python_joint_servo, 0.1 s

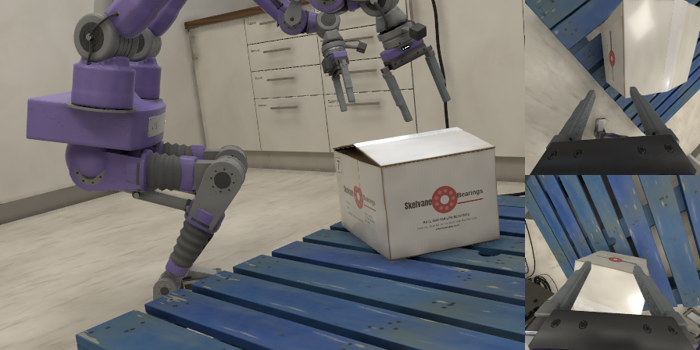R joints 22 45 108 16 61 -130, 629 -412 501, 31 4 -95, -92 -23 -31, 80. L joints -4 32 124 21 70 12, 518 48 488, 9 -37 -93, 22 -90 38, 65. Torso joints 23. Camera 337 -1705 641, -4 98 -18, 99 2 -13
right.servo_j([0.390, 0.788, 1.884, 0.275, 1.072, -2.273])
right.gripper.move(0.080)
left.servo_j([-0.076, 0.563, 2.170, 0.371, 1.221, 0.207])
left.gripper.move(0.065)
torso.move(0.023)

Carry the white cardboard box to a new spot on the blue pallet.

right.servo_j([0.394, 0.776, 1.879, 0.277, 1.074, -2.277])
left.servo_j([-0.075, 0.544, 2.166, 0.370, 1.221, 0.206])
left.gripper.move(0.080)
